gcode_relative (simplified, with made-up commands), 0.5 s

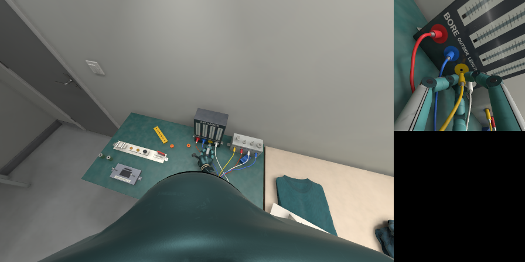R 509 -123 852, 93 -35 -13, -25 -83 50, 5, tips 0 -9 149, 16 9 150, -4 2 148. Base. Camera 100 -5 1685, 55 -4 -83, -7 -100 0

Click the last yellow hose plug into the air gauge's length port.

G91 G1 X5.6 Y-2.1 Z-0.3 A-0.2 B-0.3 C0.0 S0.0
